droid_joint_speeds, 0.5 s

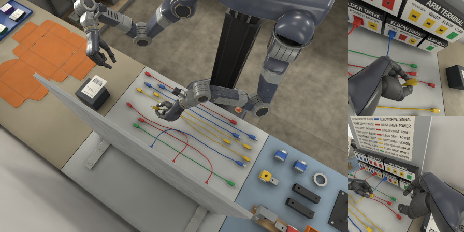R joints 65 47 -15 91 83 -113 -5, 414 -366 273, -1 62 -79, 96 23 17, 12, tips 15 28 125, 15 66 126, 6 44 74, -10 40 66, -22 39 60. L joints 11 22 -59 104 13 -66 99, 432 -132 113, -1 -85 -53, -89 -24 39, 3, tips 16 -34 124, 16 -59 125, 6 -45 64, -10 -42 57, -22 -41 52. Torso joints 530. Base. Camera 739 180 1056, -31 -23 -92, -54 84 -3

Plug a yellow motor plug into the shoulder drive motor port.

[0.00, 0.00, 0.00, 0.00, 0.00, 0.00, 0.00, 0.88, 0.000, 0.000, 0.000, 0.000, 0.000, 0.000, 0.000, 0.000, 0.000, 0.000, 0.000, 0.000, 0.000, 0.000, 0.000, 0.14, -0.06, 0.39, 0.03, 0.44, -0.13, 0.44, 0.99, 0.000, 0.000, 0.000, 0.000, 0.000, 0.000, 0.000, 0.000, 0.000, 0.000, 0.000, 0.000, 0.000, 0.000, 0.000, 0.000, 0.000, 0.000, 0.000]
